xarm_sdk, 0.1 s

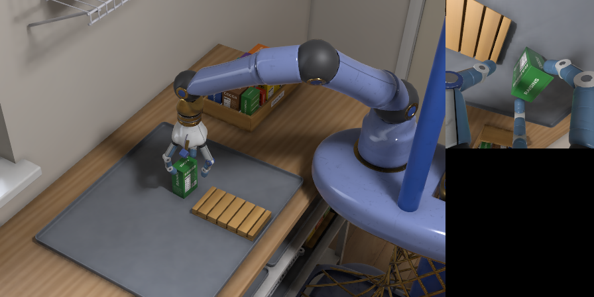R 476 300 107, 0 1 -100, 100 -9 0, 75, tips 0 -45 146, 39 23 147, -39 23 146. Base. Camera -265 1371 1273, 39 -65 -65, -85 -52 1
arm.set_servo_cartesian([475.6, 299.6, 106.6, 179.9, -0.4, 85.1])
arm.set_gripper_position(448)
arm.move_thumb(0.0, -45.3, 146.4)
arm.move_index(39.4, 22.8, 146.5)
arm.move_middle(-39.4, 22.7, 146.4)
base.move(0.0, 0.0, 0.0)

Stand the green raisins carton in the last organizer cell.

arm.set_servo_cartesian([476.2, 298.9, 101.3, 179.8, -0.4, 85.1])
arm.set_gripper_position(318)
arm.move_thumb(0.0, -33.3, 146.4)
arm.move_index(29.4, 16.8, 146.5)
arm.move_middle(-29.4, 16.7, 146.4)
base.move(0.0, -0.2, 0.0)
